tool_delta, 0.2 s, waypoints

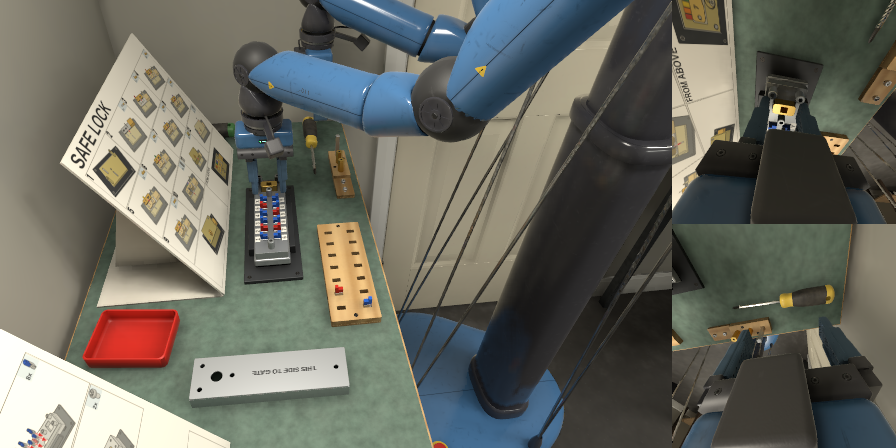R -29 461 900, 0 100 0, -13 0 99, 94. L -114 518 686, 0 100 0, 99 0 13, 40. Base. Camera 575, 1 67 74, 100 -2 0

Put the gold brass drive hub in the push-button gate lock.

R500500500 L500500500 B500500500
